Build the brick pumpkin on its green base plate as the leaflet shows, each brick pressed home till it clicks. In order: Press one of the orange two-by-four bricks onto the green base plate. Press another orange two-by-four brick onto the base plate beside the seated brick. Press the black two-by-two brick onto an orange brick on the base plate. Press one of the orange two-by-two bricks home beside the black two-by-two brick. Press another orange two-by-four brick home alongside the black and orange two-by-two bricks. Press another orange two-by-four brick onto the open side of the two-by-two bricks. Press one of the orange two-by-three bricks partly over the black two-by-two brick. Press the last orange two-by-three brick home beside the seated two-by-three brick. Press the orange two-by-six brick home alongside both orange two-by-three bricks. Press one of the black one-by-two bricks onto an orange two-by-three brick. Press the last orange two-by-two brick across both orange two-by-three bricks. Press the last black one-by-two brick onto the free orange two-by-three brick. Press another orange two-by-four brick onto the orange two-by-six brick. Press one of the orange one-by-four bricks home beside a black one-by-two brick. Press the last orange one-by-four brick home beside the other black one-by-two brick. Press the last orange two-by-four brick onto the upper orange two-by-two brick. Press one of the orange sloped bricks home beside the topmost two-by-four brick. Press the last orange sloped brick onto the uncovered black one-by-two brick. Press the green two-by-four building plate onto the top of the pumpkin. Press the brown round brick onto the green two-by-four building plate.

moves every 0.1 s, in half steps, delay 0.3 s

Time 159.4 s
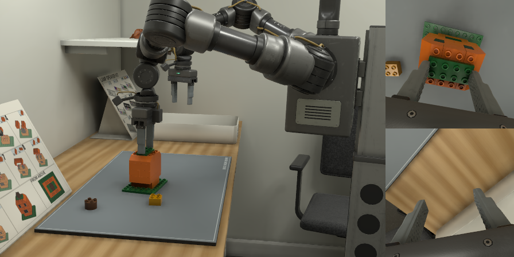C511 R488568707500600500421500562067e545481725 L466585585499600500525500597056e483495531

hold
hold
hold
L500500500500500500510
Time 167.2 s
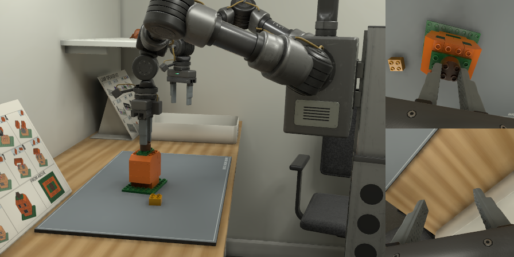C511 R488569707500600500421500562067e545481725 L466580585500600500525500597024e484490531

L501518498
L501504498
L501502498
L500500500
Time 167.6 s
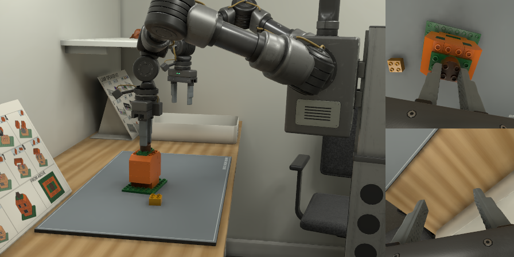C511 R488569707500600500421500562067e545481725 L466580585499600500525500597024e484490531

hold
hold
hold
L500500500500500500510
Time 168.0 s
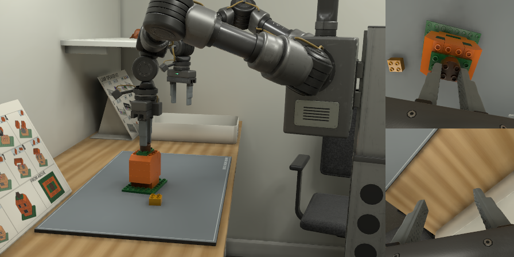C511 R488569707500600500421500562067e545481725 L466580585500600500525500597024e484490531

hold
hold
hold
L502496501
L502486501
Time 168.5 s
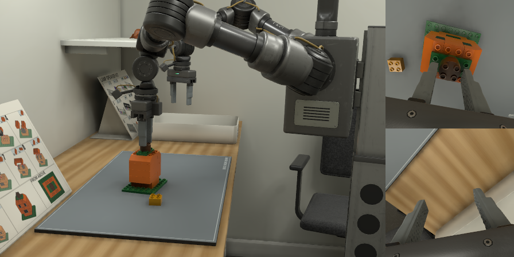C511 R488569707500600500421500562067e545481725 L466580585500600500525500597034e484490531

L513476491500500500535
L533472471
L552472456e525478447
L559470450e529478443
L558472452e531482444
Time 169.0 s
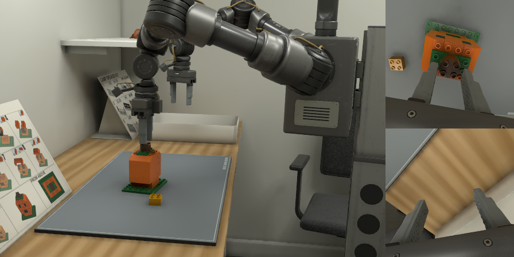C511 R488569707500600500421500562067e545481725 L467577584500600500525500597041e486488528

L557472454e533484445
L557472454e542468449
L560472453e544466454
L553476458
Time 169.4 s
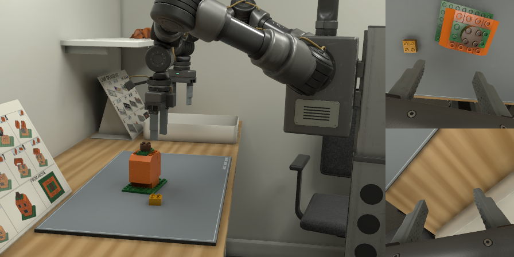C511 R488569707500600500421500562067e545481725 L479572575499600500525500597069e492484516

L535482472
L518492484
hold
hold
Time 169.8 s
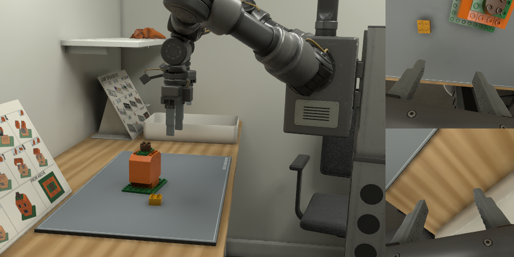C511 R488569707500600500421500562067e545481725 L488567567499600500525500597069e499480509

hold
L500498500
hold
hold
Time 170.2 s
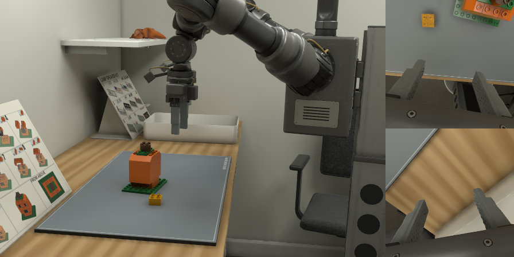C511 R488569707500600500421500562067e545481725 L491566565500600500525500597069e500479506

hold
hold
hold
hold
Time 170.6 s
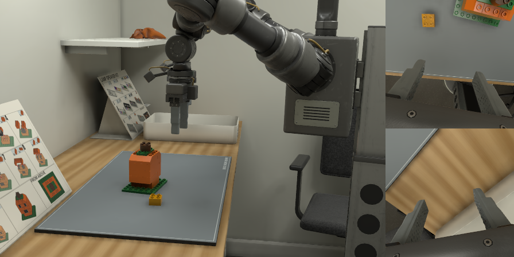C511 R488569707500600500421500562067e545481725 L491565565500600500525500597069e500479506

hold
hold
hold
hold
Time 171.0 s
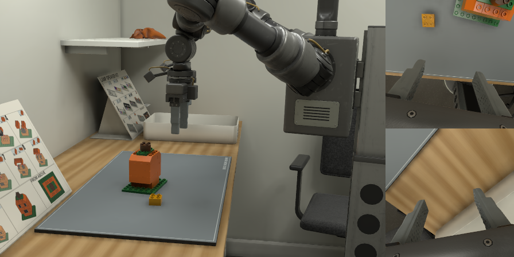C511 R488569707500600500421500562067e545481725 L491565565500600500525500597069e500479506

hold
hold
hold
hold
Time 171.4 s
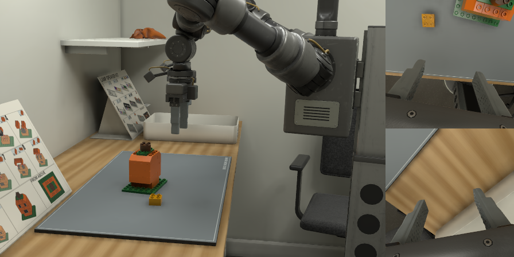C511 R488569707500600500421500562067e545481725 L491565565500600500525500597069e500479506

done
